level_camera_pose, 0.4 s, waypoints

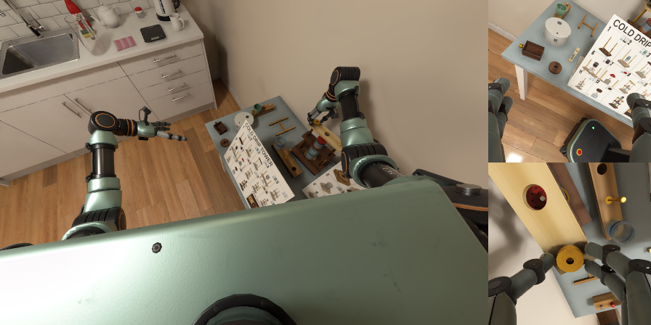R 354 625 516, 0 100 0, -98 0 -18, 34, tips 0 -26 146, 12 25 147, -12 25 147. L -298 576 416, 65 67 37, 69 -31 -65, 126, tips 0 75 145, 12 -74 147, -12 -74 147. Base. Camera 890, 0 90 43, 100 0 0
R588656379500600500402500482034t500500500i500500500m500500500 L425644354565567537569469435126t500500500i500500500m500500500 B500500500

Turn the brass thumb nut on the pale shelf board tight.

R588656379500600500456500410023t500505500i500495500m500494500
